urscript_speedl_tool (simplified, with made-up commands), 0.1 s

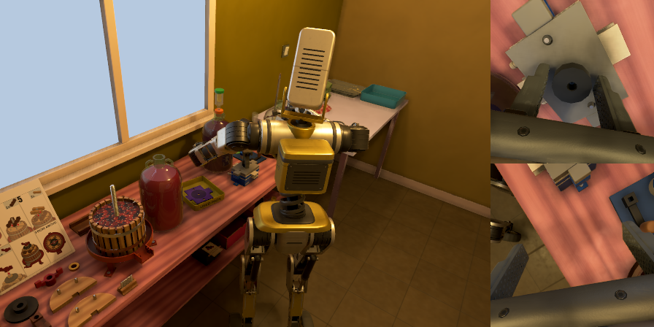R 215 819 1605, -37 90 -24, -55 0 83, 103. L 65 903 1507, 7 100 1, 16 0 -99, 50. Base. Camera 999, 3 52 86, 100 -7 0

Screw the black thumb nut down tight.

right: speedl(in_tool([0.000, 0.000, 0.000, 0.00, 0.00, 0.00]), a=5)
right: rq_move(15)
left: speedl(in_tool([0.000, 0.000, 0.000, -0.01, 0.00, 0.16]), a=5)
left: rq_move(233)
set_base([0.000, 0.000, 0.00])
